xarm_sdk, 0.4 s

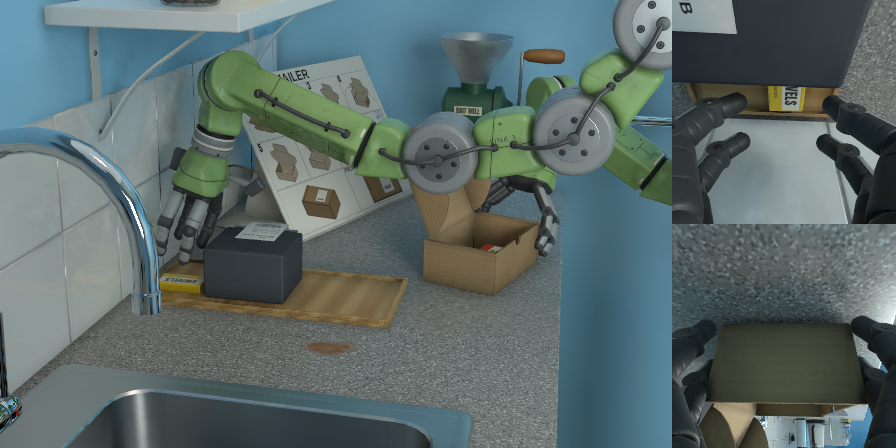R 401 68 34, -12 54 -83, -96 -27 -3, 104, tips 19 -60 147, 18 60 147, -18 62 146, -18 -62 146. L 596 567 75, 24 19 -95, -62 79 0, 58, tips 18 37 146, 18 -37 146, -18 -37 147, -18 37 147. Base. Camera -573 1269 532, 73 -62 -30, -65 -76 1
right.set_servo_cartesian([401.2, 67.8, 33.9, -177.6, 33.4, -72.7])
right.set_gripper_position(699)
right.move_thumb(18.7, -59.8, 146.7)
right.move_index(18.4, 59.9, 146.7)
right.move_middle(-18.4, 62.5, 146.3)
right.move_ring(-18.4, -61.6, 146.3)
left.set_servo_cartesian([595.5, 567.3, 75.0, 179.9, 18.1, -141.8])
left.set_gripper_position(389)
left.move_thumb(18.2, 37.1, 146.4)
left.move_index(18.4, -36.7, 146.5)
left.move_middle(-18.4, -36.7, 146.7)
left.move_ring(-18.4, 36.7, 146.9)
base.move(0.0, 0.0, 0.0)

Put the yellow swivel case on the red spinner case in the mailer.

right.set_servo_cartesian([401.5, 68.1, 33.7, -177.6, 33.4, -72.7])
right.set_gripper_position(703)
right.move_index(18.4, 60.0, 146.8)
right.move_middle(-18.4, 18.3, 145.3)
right.move_ring(-18.4, -17.8, 145.2)
left.set_servo_cartesian([599.7, 569.9, 38.3, 182.5, 7.9, -140.8])
left.set_gripper_position(376)
left.move_thumb(18.2, 36.1, 146.4)
left.move_index(18.4, -35.6, 146.5)
left.move_middle(-18.4, -35.7, 146.7)
left.move_ring(-18.4, 35.7, 146.9)
base.move(0.1, -0.1, 0.0)
